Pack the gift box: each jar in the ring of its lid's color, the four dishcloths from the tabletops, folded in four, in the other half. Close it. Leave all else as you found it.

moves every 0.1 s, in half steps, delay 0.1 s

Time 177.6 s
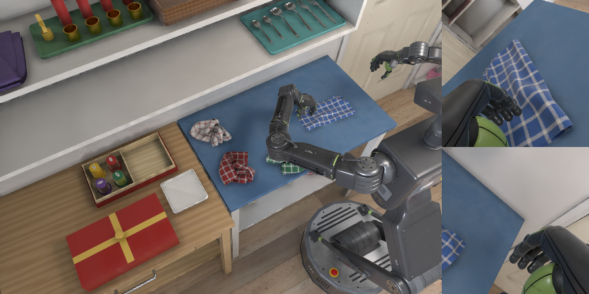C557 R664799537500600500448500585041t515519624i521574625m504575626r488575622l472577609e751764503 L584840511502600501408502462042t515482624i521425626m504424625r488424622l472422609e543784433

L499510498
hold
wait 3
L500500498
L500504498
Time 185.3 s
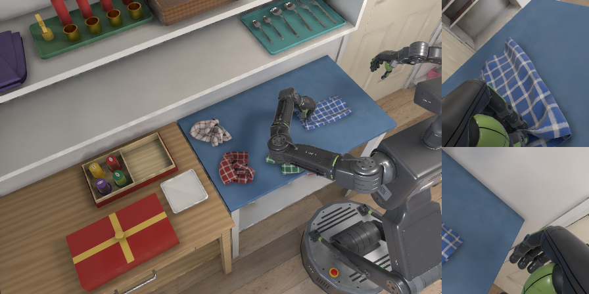C557 R664799537500600500448500585041t515519624i521574625m504575626r488575622l472577609e751764502 L586844512505600502408505462000t515463625i522450625m504451625r488453622l472451609e545788434

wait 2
Lt501486495i498507497m500501499r500497500l499497501
L499500498t501500499i499490502m500489501r499489501l498488502
L497500495t500516500i500477501m500476501r498471502l498476501
L497498495t501521500i500473501m500473500r499469501l500475500
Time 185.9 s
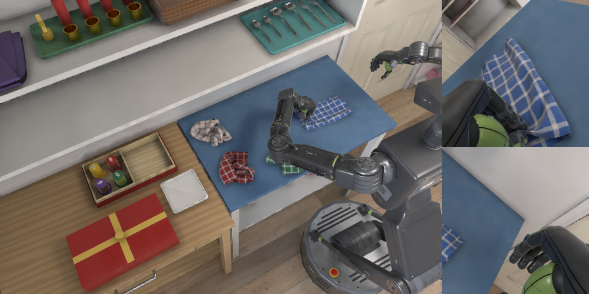C557 R664799537500600500448500585041t515519624i521574625m504575626r488575622l472577609e751764503 L586844512505600502408505462001t514463624i521449626m504446626r487446623l471445611e545788433

Lt500521500i500478499r501480498
L497496497t500511499i499488498l501491499
Ll502494499
L497496495t500501500
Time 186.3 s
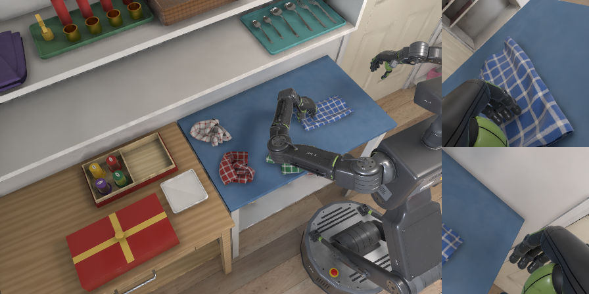C557 R664799537500600500448500585041t515519624i521574625m504575626r488575622l472577609e751764502 L585844512505600502408505462047t515484624i521423626m504422625r487422621l471423610e544788433

L497496495
hold
L497498497
hold
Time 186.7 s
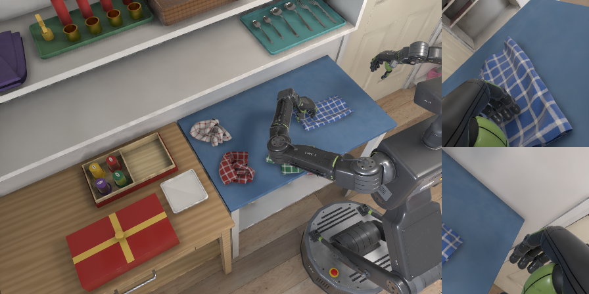C557 R664799537500600500448500585041t515519624i521574625m504575626r488575622l472577609e751764502 L585844512505600502408505462048t515485624i521421625m504422625r488421621l473419609e544788433

hold
hold
L495498495500498500500
L489498493500496500500
hold
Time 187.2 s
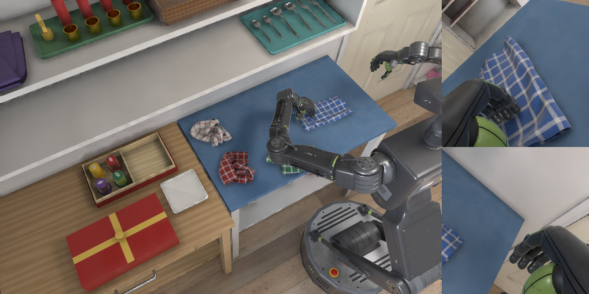C557 R664799537500600500448500585041t515519624i521574625m504575626r488575622l472577609e751764502 L584844511505600502408505461048t515485624i521421625m504422625r488421621l473419609e544788432

hold
hold
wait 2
L501500496
L501504496
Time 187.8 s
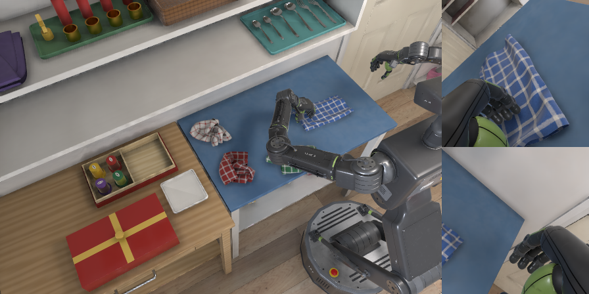C557 R664799537500600500448500585041t515519624i521574625m504575626r488575622l472577609e751764502 L583844511505600502408505460048t515485624i521421625m504422625r488421621l473419609e543788431

L499508498e501498502
L499510498
L499510498
L500498498
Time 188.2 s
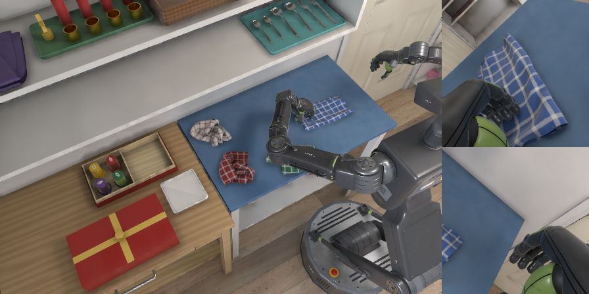C557 R664799537500600500448500585041t515519624i521574625m504575626r488575622l472577609e751764502 L583845511505600502408505460048t515485624i521421625m504422625r488421621l473419609e543788432

hold
hold
hold
hold
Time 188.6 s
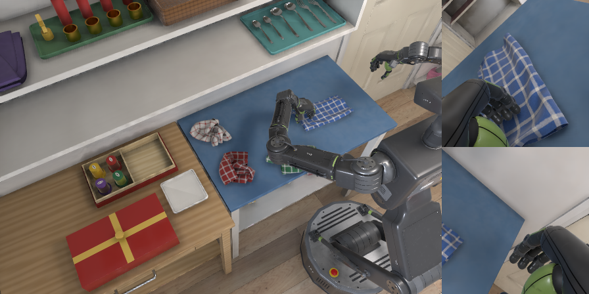C557 R664799537500600500448500585041t515519624i521574625m504575626r488575622l472577609e751764503 L584845511504600502408505460048t515485624i521421625m504422625r488421621l473419609e543788432

hold
Lt500497500i500502500m500503500r500502500l500501500
L499498498500500498500t500494500i500505500m500505500r500505500l500504500
L499498498503500497500m500505500
Lt500495500i500505500m500505500r500505500l500504500
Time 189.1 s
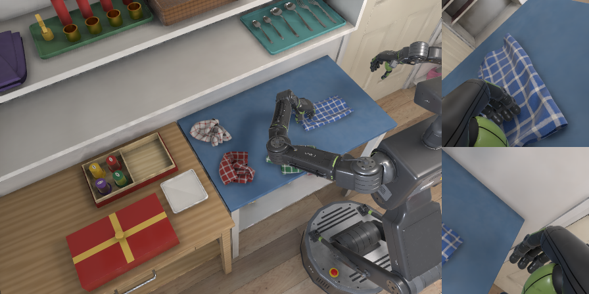C557 R664799537500600500448500585041t515519624i521574625m504575626r488575622l472577609e751764502 L584845511505600502408505460045t515483624i521423625m504424625r488423621l473420609e543788431

L500500498500500498500t500495500i500505500m500505500r500505500l500504500
L500500498501500496500i500505500m500505500l500504500
Lt500495500i500505500m500505500r500504500l500504500
L500500498503500497500t500494500i500505500m500505500r500504500l500504500
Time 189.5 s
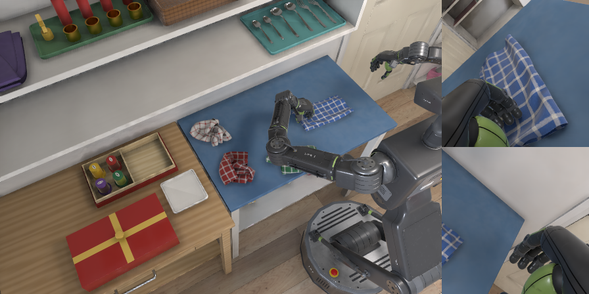C557 R664799537500600500448500585041t515519624i521574625m504575626r488575622l472577609e751764502 L583845511507600503409508460035t515480625i521430625m504431625r488430621l473426609e543788431

Lt500494500i500505500m500505500r500504500l500504500
L500500498501500496500t500493499i500505500m500505500r500504500l500505500
L500502498501500496500t500492499i500505500m500505500r500504500l500505500
L500502498501500496500t500493499i500505500m500505500r500504500l500505500
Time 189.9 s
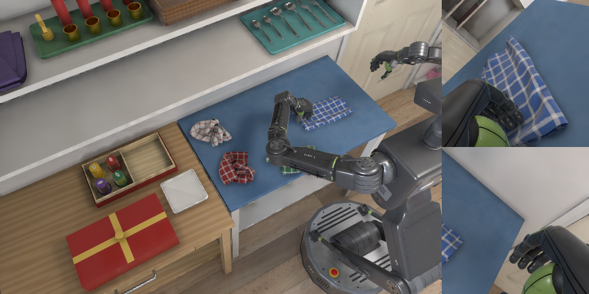C557 R664799537500600500448500585041t515519624i521574625m504575626r488575622l472577609e751764503 L583845511509600504409510460025t515476625i521436625m504437625r488434621l472431609e543789430

L501500496501500496500i500505500m500505500r500504500l500505500
L501500496503500495500t500495500i500505500m500505500r500504500l500506500
L500500498503500495500t500495500i500505500m500506500r500504500l500506500
L499500498503500495500t500495500i500505500m500506500r500504500l500506500
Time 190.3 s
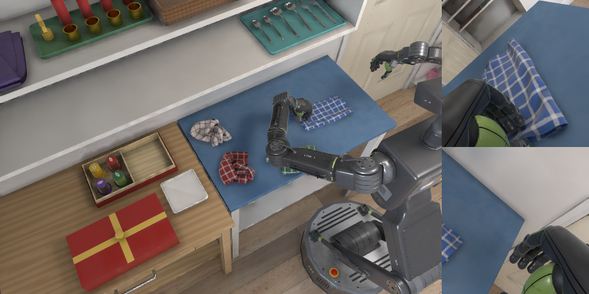C557 R664799537500600500448500585041t515519624i521574625m504575626r488575622l472577609e751764503 L583845511512599505409513460014t515471624i521442625m504443626r488439621l472437609e543790429

L500502498502500492500t500494500i500506500m500506500r500505500l500506500
L500502498502500492500t500494500i500506500m500506500r500505500l500506500
L500502498503502495500t500493499i500506499m500505499r500505500l500506500
L500502498503500497500t500492499i500506498r500505500l501506500
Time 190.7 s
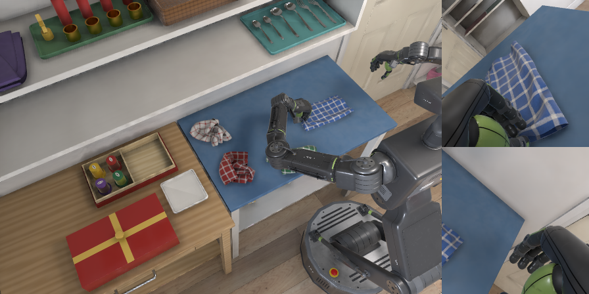C557 R664799537500600500448500585041t515519624i521574625m504575626r488575622l472577609e751764503 L583845511516599506410517460005t515468625i521447626m504449626r488444621l472444610e543791429

Lt500492499m500502500r500505500
L502502499500500498500t500492499r500505500
Lt500492498i500502499m501503499r500504500
Lt501486496i500506498m501505498
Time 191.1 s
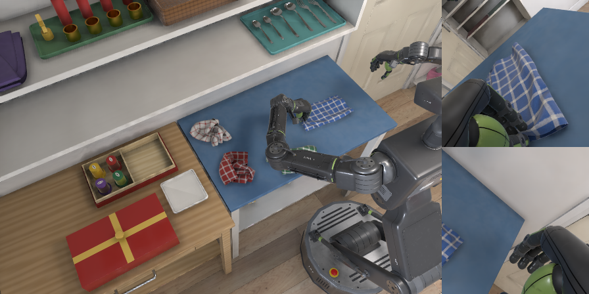C557 R664799537500600500448500585041t515519624i521574625m504575626r488575622l472577609e751764503 L583845511518598508410519461000t515466626i521450625m503451627r487450622l473451610e543792428

Lt502481494i499509497m501506497
Lt502481494
hold
Lt502481493i499509496
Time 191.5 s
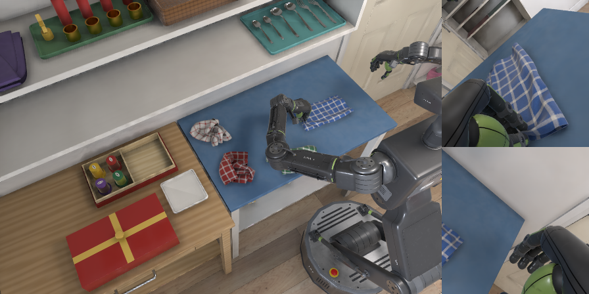C557 R664799537500600500448500585041t515519624i521574625m504575626r488575622l472577609e751764503 L583845511518598508410519461000t515465626i521451625m504453626r487453622l473451610e543792428

hold
hold
L500502498
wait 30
L500498498
hold
hold
hold
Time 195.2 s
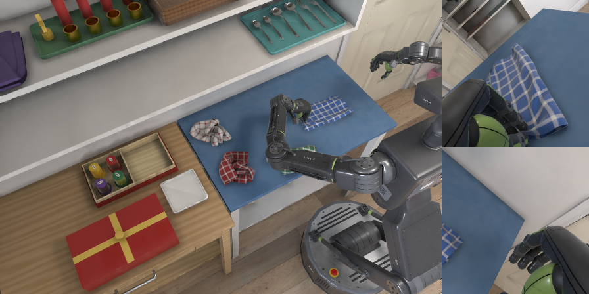C557 R664799537500600500448500585041t515519624i521574625m504575626r488575622l472577609e751764503 L583845511518598507410519461000t515464625i521450625m504453626r487453622l473451610e543792428

L500500498500500502500i499509497m500504497l499500500
L502500499t501492497i500499500m500495499r499491501l497492501
L504500499499500504500t500509499i500481502m500477502r498476502l496480501
L504498501499500506500t500520500i500475501m500469502r499474501l500470500
L504494501498500508500t500523500i499477500m500476500r500478499l502477499
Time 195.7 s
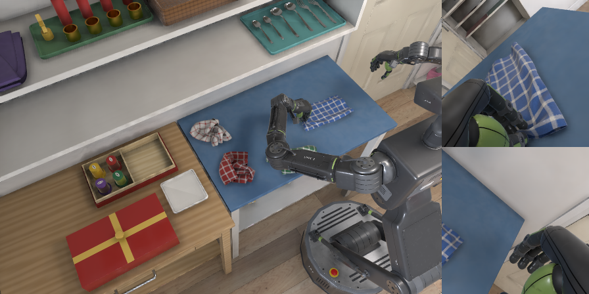C557 R664799537500600500448500585041t515519624i521574625m504575626r488575622l472577609e751764502 L584845511516598507410518461001t515463624i522447626m504446626r486444623l470443611e543792428

L504494501496500507500t500521500i499485498m500488498r502489498l504489499
L506496499496500507500t500514499r501494499l502495499
L506496501498500508500t500506499i500497499
L506496501498500508500t500498500
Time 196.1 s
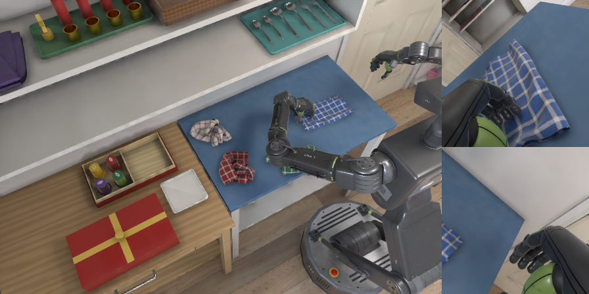C557 R664799537500600500448500585041t515519624i521574625m504575626r488575622l472577609e751764502 L584845511511599504409512461050t515488624i521422625m504422626r487423622l473421610e543790430

L506496499497500505500
L504498499497500505500t500496501
L504498501499500506500
L504498501499500504500
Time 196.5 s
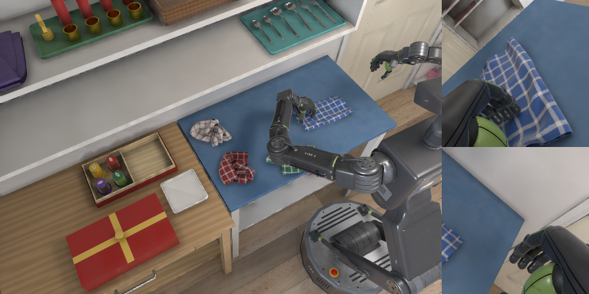C557 R664799537500600500448500585041t515519624i521574625m504575626r488575622l472577609e751764502 L585844512506600502408506460049t515486624i521422625m504422626r487422622l473419609e544788432

L502498499499500504500
L502498499
L502498499
hold
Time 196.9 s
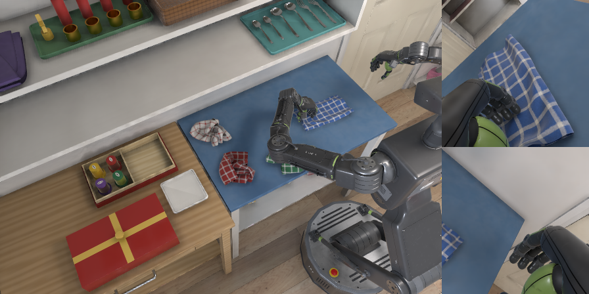C557 R664799537500600500448500585041t515519624i521574625m504575626r488575622l472577609e751764502 L586844512503600501408503460048t515485625i521422625m504422626r487422622l473419609e544788433

hold
L500500498
L500506498
L500508498
L499510498
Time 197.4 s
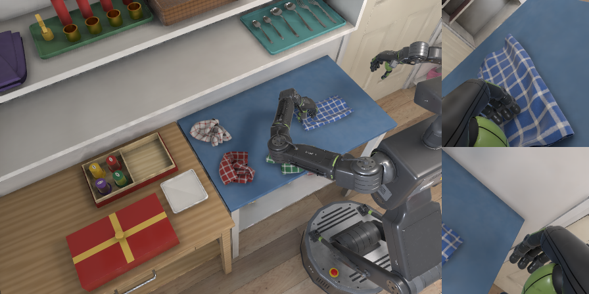C557 R664799537500600500448500585041t515519624i521574625m504575626r488575622l472577609e751764502 L586845512503600501408503460048t515485625i521422625m504422626r487422622l473419609e545788433

L499498498
Lt499499500
hold
hold
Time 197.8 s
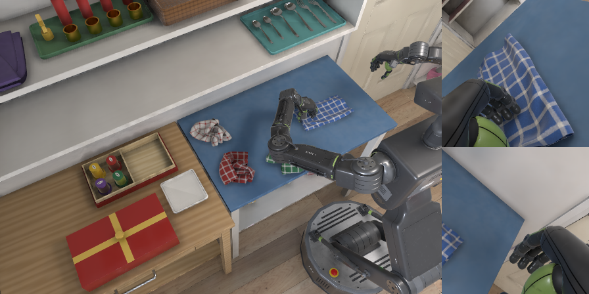C557 R664799537500600500448500585041t515519624i521574625m504575626r488575622l472577609e751764503 L586845512503600501408503460048t515485625i521422625m504422626r487422622l473419609e545788434

hold
hold
hold
L500500498
L500502498
L500504498
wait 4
L499502496500502500500t500495500i500505500m500506500r500505500l500504500
L501502496
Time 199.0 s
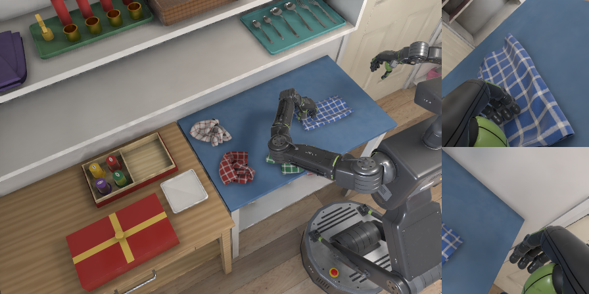C557 R664799537500600500448500585041t515519624i521574625m504575626r488575622l472577609e751764503 L586845513503600501408503460048t515485624i521422625m504422626r487422622l473419609e545788434

L502502499t500495500r500505500l500504500
L504502499t500495500i500504500m500506500r500505500l500504500
Li500504501m500506500r500505500l500504500
L504502499t500494500m500506500r500505500l500504500
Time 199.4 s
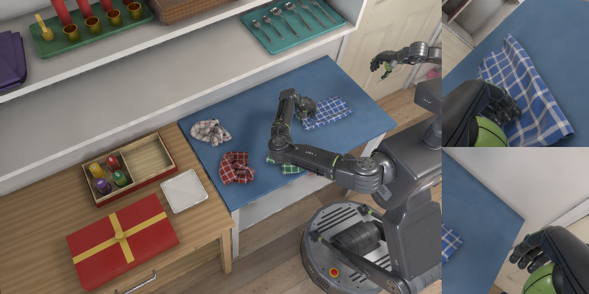C557 R664799537500600500448500585041t515519624i521574625m504575626r488575622l472577609e751764503 L586845512502600501408503461042t515485625i521427625m504428626r487427622l473424609e545788434

L504502499500500498500t500493500i500505500m500506500r500506500l500504500
L504504499t500493500i500507500m500506500r500506500l500505500
L504504499t500492499i500507499m500506499r500506500l500505500
L504502499501500496500t500491499i500506499m500506499r500506500l500505500
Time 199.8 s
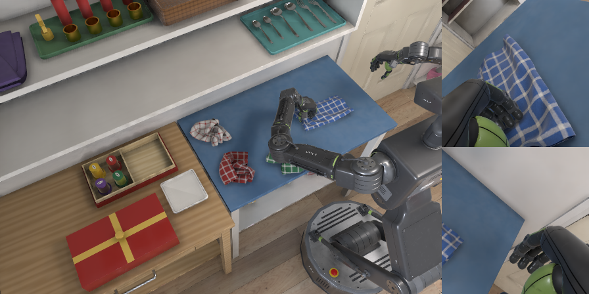C557 R664799537500600500448500585041t515519624i521574625m504575626r488575622l472577609e751764503 L587845513503600501408503461034t515483625i521433626m504435626r487434622l472429609e545788434

L504502499t500490499i500506500m500506500r500506500l500505500
L504502499503500497500r500506500l500505500
L504502499503500497500t500492499i500504500m500505500r500506500l500506500
L505502497501500496500t500492500i500506500m500506500r500506500l500506500
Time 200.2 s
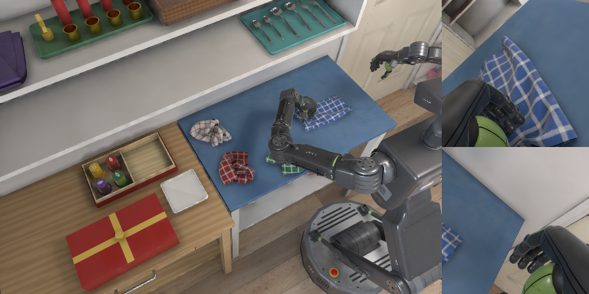C557 R664799537500600500448500585041t515519624i521574625m504575626r488575622l472577609e751764503 L587845513504600502408505461023t515479625i521440626m504442626r487442622l472435609e545789434

L504502499501500494500t500491500i500506500m500506500r500506500l500506500
L504502499503502495500t500491500i500506500m500506500r500506500l500506500
L504504499503502495500t500489499i500507499m500506499r500506500l500506500
L506504499501500494500t500487499i500506499m500505500l500506500
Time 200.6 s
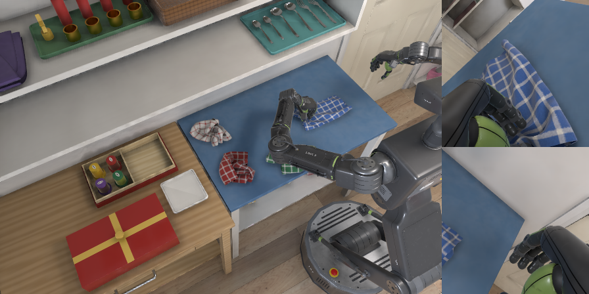C557 R664799537500600500448500585041t515519624i521574625m504575626r488575622l472577609e751764503 L588845513507600503408507461014t515477626i521446626m504448626r487449622l472443609e545789434

L504504499501500494500t500488499i500505499l501506500
L505502497t500489499
Lt500488498
Lt501489497i500503499m501503498
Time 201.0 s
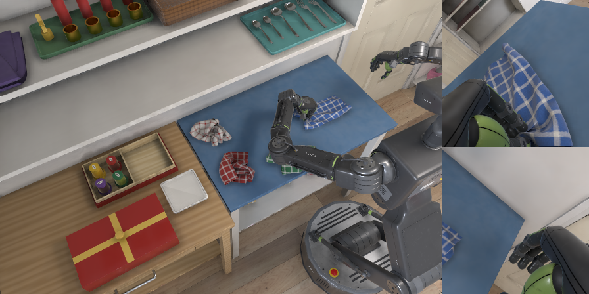C557 R664799537500600500448500585041t515519624i521574625m504575626r488575622l472577609e751764503 L588845514509599504408510461003t515470626i521451625m503452626r487453622l472449610e545790433

Lt501482494i499507497m501504497
Lt502476492i499510496m501506496l500501500
hold
hold
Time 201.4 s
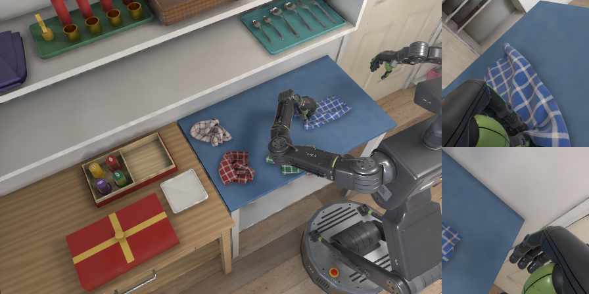C557 R664799537500600500448500585041t515519624i521574625m504575626r488575622l472577609e751764503 L588845513510599504408511461000t515467625i521452625m504452626r487453622l473451610e545791433

L500502498
hold
L500492498
L500480498
